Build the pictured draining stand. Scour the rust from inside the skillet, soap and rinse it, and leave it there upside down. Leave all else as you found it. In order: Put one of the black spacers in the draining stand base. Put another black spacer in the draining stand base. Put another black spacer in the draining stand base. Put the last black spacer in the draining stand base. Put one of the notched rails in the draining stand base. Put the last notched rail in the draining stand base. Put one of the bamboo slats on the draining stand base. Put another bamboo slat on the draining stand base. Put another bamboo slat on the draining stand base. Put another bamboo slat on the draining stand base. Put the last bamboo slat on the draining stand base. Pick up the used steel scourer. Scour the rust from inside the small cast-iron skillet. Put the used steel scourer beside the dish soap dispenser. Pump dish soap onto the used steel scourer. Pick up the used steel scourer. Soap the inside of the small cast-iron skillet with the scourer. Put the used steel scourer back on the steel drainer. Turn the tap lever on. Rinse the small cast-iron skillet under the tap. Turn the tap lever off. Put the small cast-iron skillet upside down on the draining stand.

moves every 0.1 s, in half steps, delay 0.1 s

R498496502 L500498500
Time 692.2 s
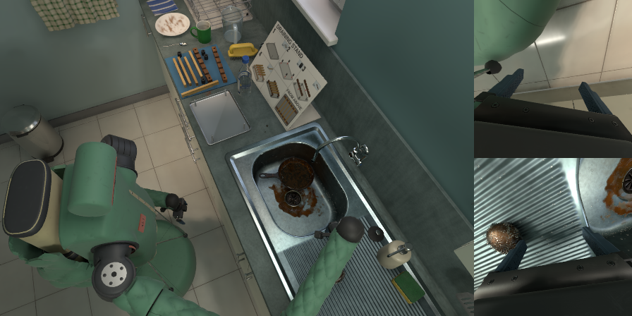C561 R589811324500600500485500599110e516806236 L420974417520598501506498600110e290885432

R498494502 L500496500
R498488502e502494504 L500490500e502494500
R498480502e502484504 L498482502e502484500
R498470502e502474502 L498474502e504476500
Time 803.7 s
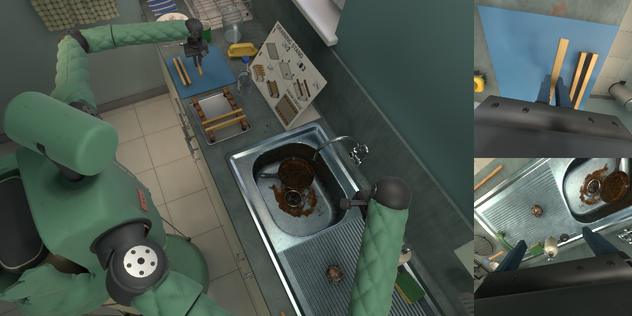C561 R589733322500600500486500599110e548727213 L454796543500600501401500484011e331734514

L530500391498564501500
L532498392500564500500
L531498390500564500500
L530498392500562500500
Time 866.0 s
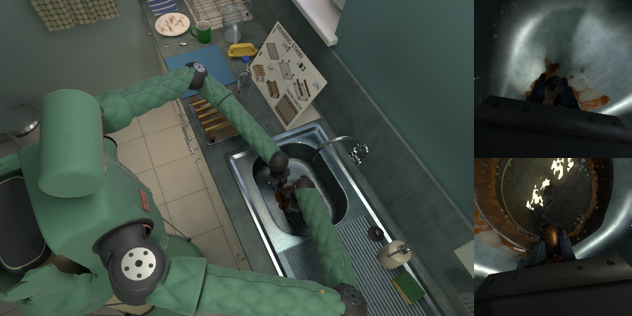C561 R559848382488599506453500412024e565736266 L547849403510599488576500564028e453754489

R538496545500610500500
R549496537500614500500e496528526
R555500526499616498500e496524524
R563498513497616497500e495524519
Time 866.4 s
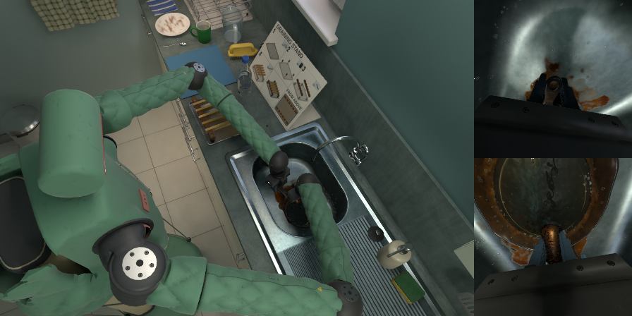C561 R569848390496599513404499473024e565740269 L547849403510599488576500565028e453754489

R566500500496618499500e495524513
R562500484498616500500e495522505
R557498471498616500500e493522496
R550498457498616500500e492522490
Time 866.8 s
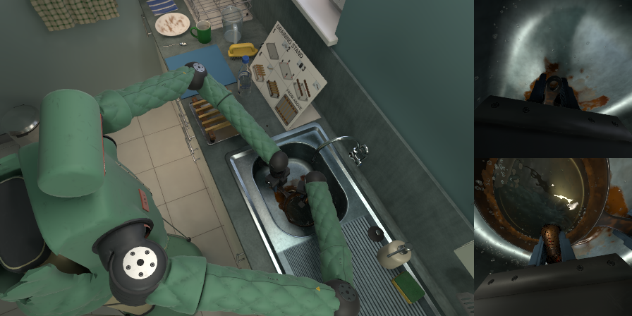C561 R582848389505599509416499554024e564743268 L547849403510599488576500565028e453754489

R538498446498618500500e491520479
R524500436498618500500e488524472
R512496435500616500500e487522468
R496498433500618500500e486522466
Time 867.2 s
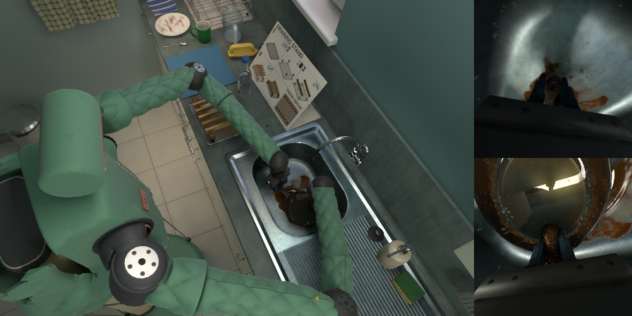C561 R589848378509600502483500599024e561746259 L547849403510599488576500566028e453754489

R485498436500618500500e484524465
R470500439500616500500e482528465
R458498446498612500500e482528467
R447498456498610500500e482530473
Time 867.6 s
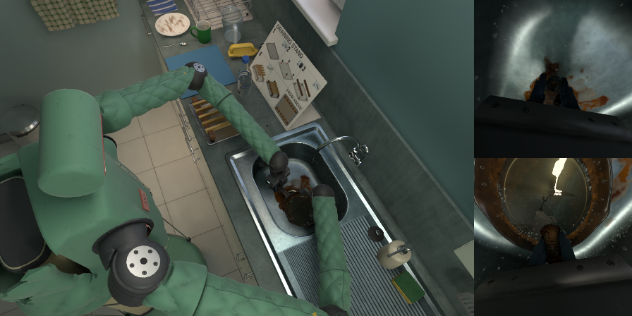C561 R584848365507600495562500579024e558750250 L547849403510599488576500566028e452754489

R440498467500608500500e483530479
R454500478500576500500
R476498490500534502500
hold
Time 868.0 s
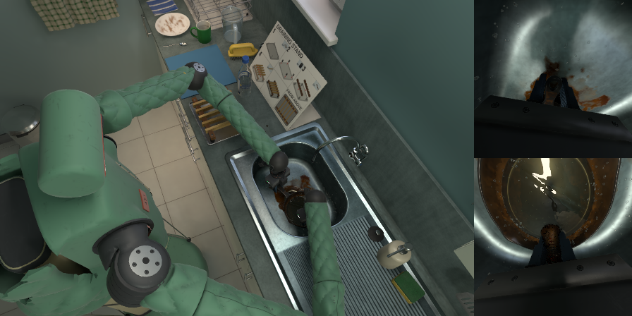C561 R575848360503600492596500528024e555754245 L547849402510599488576500565028e453754489

R497500497498502500500
hold
hold
R488500497
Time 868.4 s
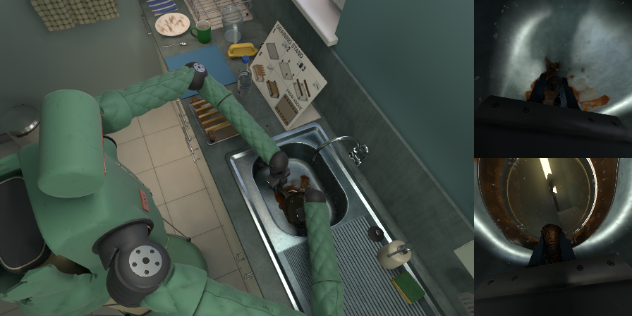C561 R575848360502600491596500527024e555754245 L547849403510599488576500565028e453754489

R478500499500498500500
R500506510504470501500
R535514523507434504500
R556512532507410504500e517490541
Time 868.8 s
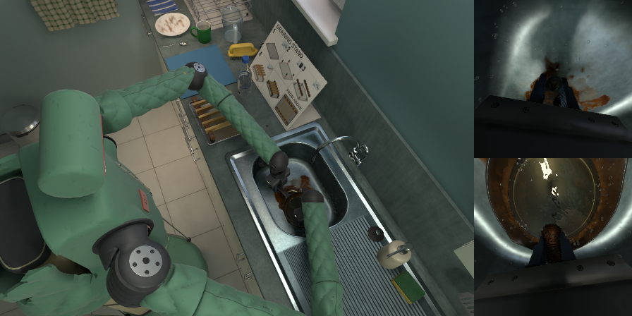C561 R575849361503600493591500541024e555754247 L547849403510599488576500565028e453754489

R554504538505396503500e520482550
R543498544502392500500e519482554
R531496549500388498500e519486558
R518498552500386498500e518490562
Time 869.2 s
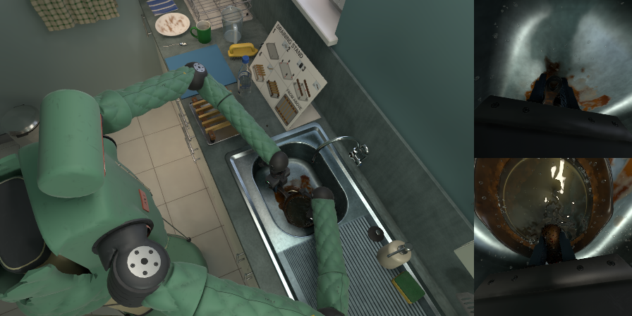C561 R585850370503600498538501593024e560750256 L547849403510599488576500565028e453754489

R507496555501386496500e515490557
R494496556503386497500e513490557
R482496555503384497500e511492554
R471496550503386495500e509492546
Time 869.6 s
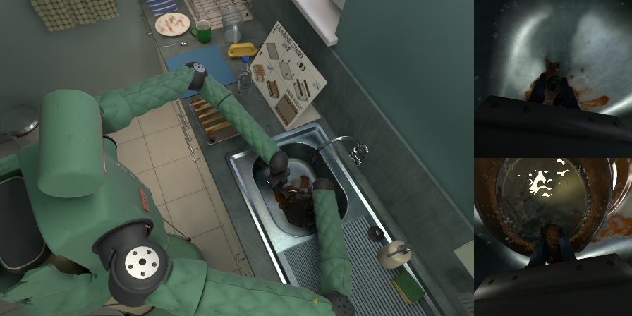C561 R585850381504600502457500590024e562746265 L547849403510599488576500565028e453754489

R458496543505386495500e507492537
R449496531505386495500e506492526
R444496519507386498500e503494513
R440498508508386500500e502494507
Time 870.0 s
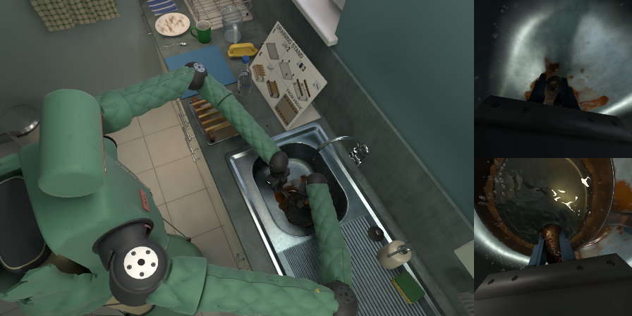C561 R577850389503600509404500529024e564743268 L547849403510599488576500565028e453754489

R441496498508386500500e503490503
R444496486506388501500e504488501
R448496477504390501500e502490499
R454498468500392500500e503488503
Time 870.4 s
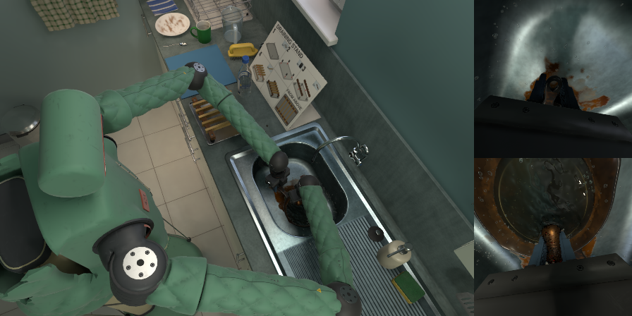C561 R566850387493599512414500449024e565740266 L547849403510599488576500565028e453754489

R461498459498388500500e505484505
R468498453497384497500e505484505
R478498447497386495500e504482499
R487498443500384494500e504478493
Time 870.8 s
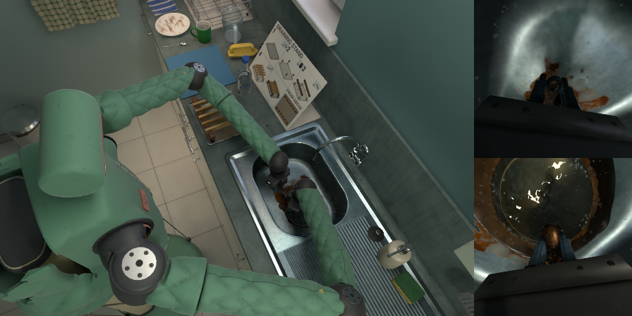C561 R559850378488599503478500402024e566735265 L547849403510599488576500565028e453754489

R502500443502386492500e503478488
R514500442502386492500e503476488
R527500449501388494500e503476488
R539498458501390496500e503476495
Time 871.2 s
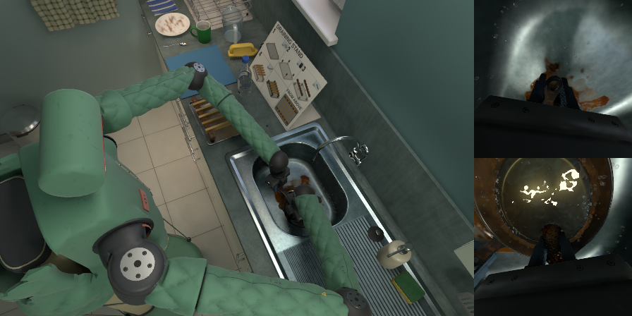C561 R562850367494600497557501418024e566728260 L547849403510599488576500565028e453754489

R547498470503392497500e503482503
R552498482502398499500e504484509
R545498493500430498500e504496517
R529498501500474498500e503502519
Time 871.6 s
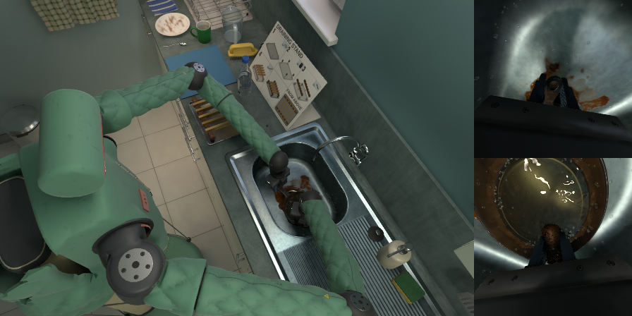C561 R572850362498600496598501480024e567724260 L547849403510599488576500565028e453754489

R488492497496528499500e501508513
R445484490491572502500e499510504
R424484498491596504500e498520508
R429490520493604504500e498530516
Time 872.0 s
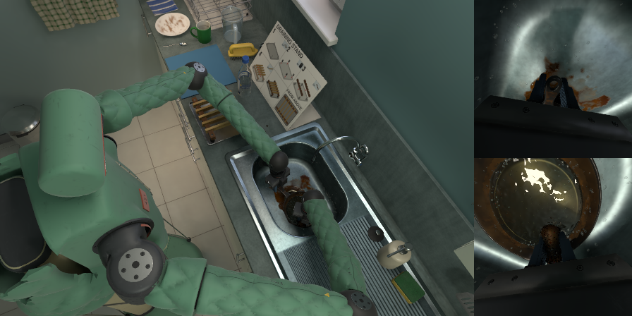C561 R567848361496600493588500453024e567724259 L547849403510599488576500565028e453754489

R443496539497608503500e498538524
R457500555499614504500e499540531
R474498564499614504500e498540533
R486498565499614504500e498538534
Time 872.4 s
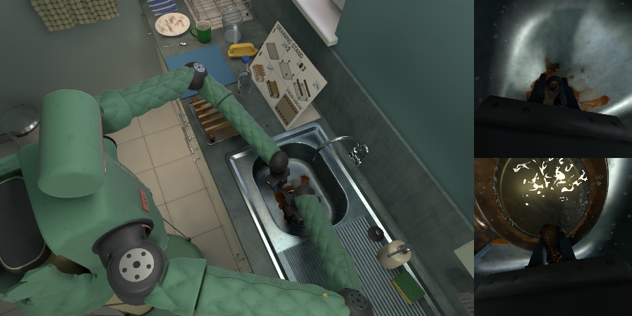C561 R558848370489599497528500404024e566730263 L547849403510599488576500564028e453754489

R498498565501616504500e496538532
R513498565501616502500e495538528
R527498558502612500500e495536528
R536500552502612500500e496530526
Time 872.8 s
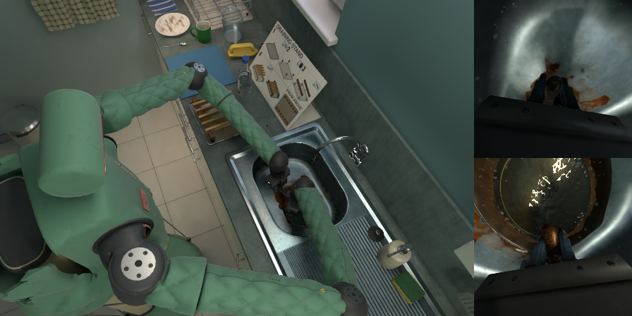C561 R559848383488599507447499415024e566736267 L547849403510599488576500564028e453754489

R535498540502594500500e497524522
R519498523500554498500
hold
hold
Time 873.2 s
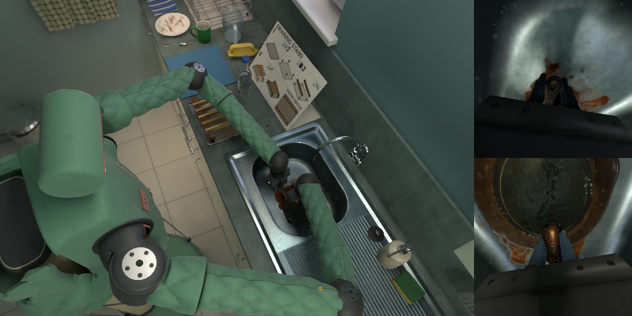C561 R565848389494599512411500454024e565738268 L547849403510599488576500565028e453754489

R497500503502500500500
hold
hold
hold
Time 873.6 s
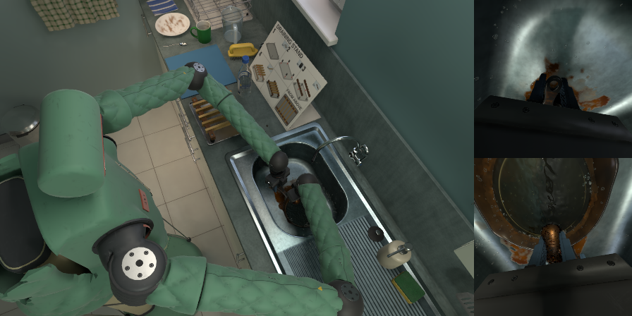C561 R565848389493599512411500454024e565738268 L547849403510599488576500565028e453754489

R524500512498546500500
R549500518496592499500e496522524
R563500514496612499500e497522522
R565498502497616497500e496520516
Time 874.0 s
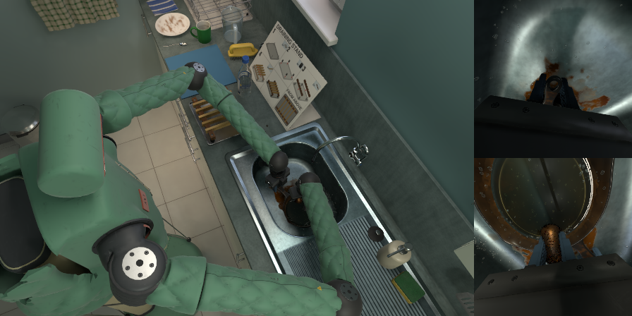C561 R572848391498599512400499494024e565740269 L547849403510599488576500565028e453754489

R564498485498616500500e495522505
R557498471498614500500e493522496
R550498457498614500500e492522490
R540498446498616500500e490522481
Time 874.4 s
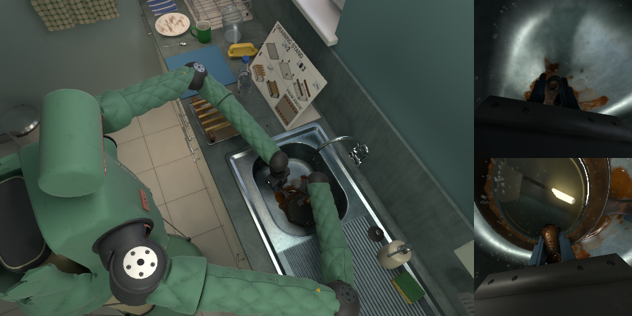C561 R584848387507599507429500571024e563743266 L547849403510599488576500565028e453754489

R526498438498614501500e490522475
R512500435500614502500e489522470
R498500434500616500500e486522466
R485500436498618500500e484524465
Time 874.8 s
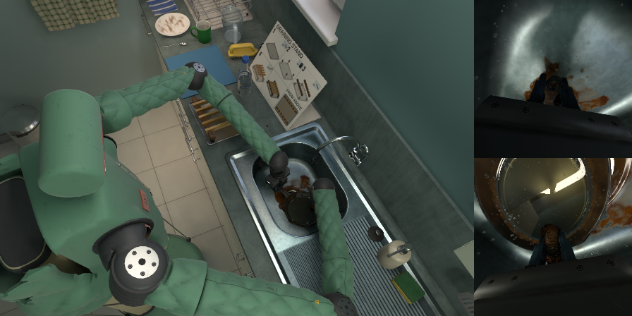C561 R588848374508600500504500600024e561746257 L547849403510599488576500565028e453754489

R469498441498614500500e483526467
R457500448500610500500e483528469
R449498456500610500500e482530473
R440498467498610500500e481534479
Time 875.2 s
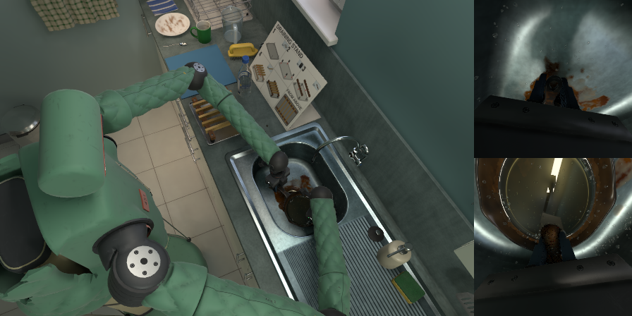C561 R582848363506600494576500565024e557751248 L547849403510599488576500565028e452754489

R445500480498576500500e486528490
R460502494
R498508510503476503500
R539514524507432506500
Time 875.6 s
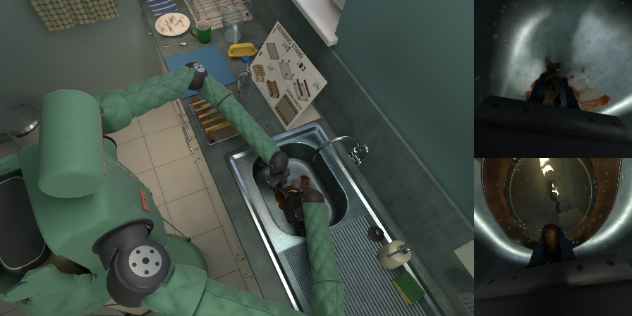C561 R573848360503600492596500529024e555754246 L547849402510599488576500564028e453754489

R560512533507406504500e516490543
R556506541506396501500e520484550
R543500542502392500500e519484554
R530498547500388498500e518488560
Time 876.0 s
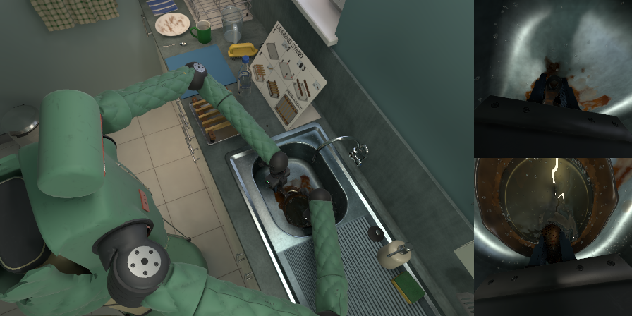C561 R583850367503600498557500582024e559750253 L547849403510599488576500564028e453754489

R520496552500384498500e518488562
R509498556500384498500e515492564
R498496559501382496500e514492561
R482498557503382495500e511492556
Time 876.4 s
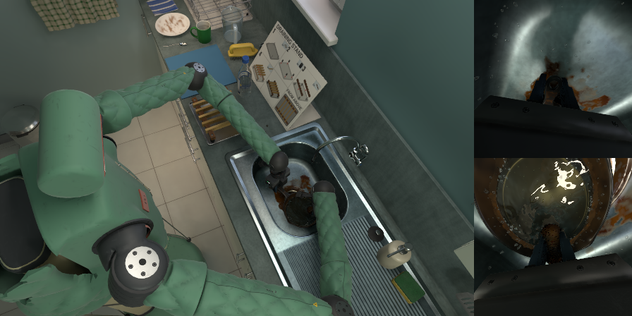C561 R586850378504600501477500597024e562747263 L547849403510599488576500565028e453754489

R472496553503384495500e509492548
R460496544505386495500e507492537
R451496531507384496500e506492526
R445496521507382498500e504492516
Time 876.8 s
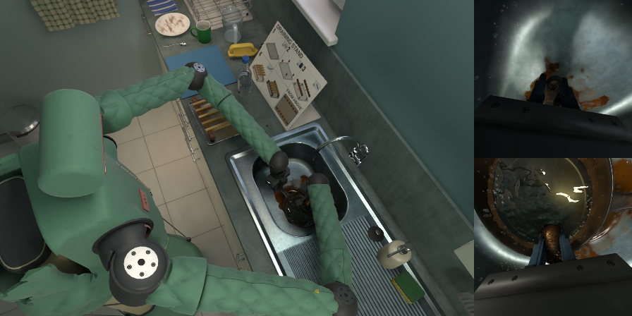C561 R580850387504600507412500548024e564743268 L547849403510599488576500565028e453754489

R444498509506386500500e502494507
R443498498506388500500e501494502
R446496486506388501500e502492500
R448498477504388501500e503490503
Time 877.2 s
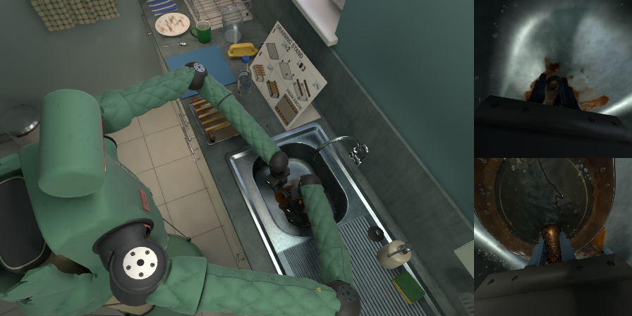C561 R568850388496599512405500468024e565740267 L547849403510599488576500565028e453754489

R456498469502390500500e503490503
R463498460498388500500e505484505
R470498453497386497500e505484505
R480498450497386495500e504484501
